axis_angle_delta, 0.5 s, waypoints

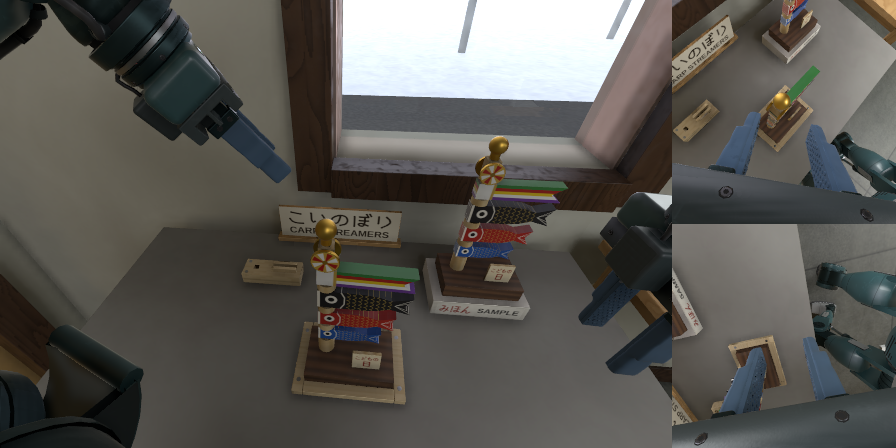R 355 -121 336, -3 6 -100, -94 -35 1, 37. L 343 229 444, 45 -36 -82, -63 -78 0, 45. Base. Camera 106 37 595, 70 34 -63, 43 -90 0

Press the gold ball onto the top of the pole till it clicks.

right position: 0.0 0.0 0.0; rotation: -0.85 -0.12 -0.51 0.2
left position: 0.0 0.1 0.2; rotation: -1.00 0.00 0.03 0.3
